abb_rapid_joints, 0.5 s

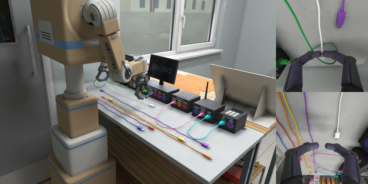R joints 16 -3 -18 83 -43 -108 60, 353 -195 865, 0 -26 -97, 100 0 0, 14, tips 0 -16 130, 0 15 131. L joints 10 11 -21 90 -3 -101 22, 353 295 850, 0 26 -96, -100 0 0, 2, tips 0 10 130, 0 -8 131. Torso joints 645. Base. Camera -465 -1074 1373, 61 70 -36, 76 -65 2
T_ROB_R: MoveAbsJ [16.0,-2.6,-17.8,82.6,-43.1,-107.5,60.1], vmax, fine, tool0;
T_ROB_R: g_MoveTo 14.4;
T_ROB_R: Set_thumb [0.0,-15.7,129.9];
T_ROB_R: Set_index [0.0,15.3,130.6];
T_ROB_L: MoveAbsJ [10.2,11.1,-21.3,90.3,-3.3,-100.8,22.4], vmax, fine, tool0;
T_ROB_L: g_MoveTo 1.6;
T_ROB_L: Set_thumb [0.0,10.0,130.1];
T_ROB_L: Set_index [0.0,-8.1,131.0];
Set_torso [645.0];
Set_base [0.0,0.0,0.0];

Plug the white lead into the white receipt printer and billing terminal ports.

T_ROB_R: MoveAbsJ [16.4,-1.6,-19.8,80.4,-42.5,-105.1,61.5], vmax, fine, tool0;
T_ROB_R: g_MoveTo 14.3;
T_ROB_R: Set_thumb [0.0,-15.0,130.2];
T_ROB_R: Set_index [0.0,15.2,131.1];
T_ROB_L: MoveAbsJ [9.6,11.4,-21.6,89.0,-3.0,-99.0,22.9], vmax, fine, tool0;
T_ROB_L: g_MoveTo 0.0;
T_ROB_L: Set_thumb [0.0,7.5,128.7];
T_ROB_L: Set_index [0.0,-3.2,128.3];
Set_base [0.0,-0.1,0.0];
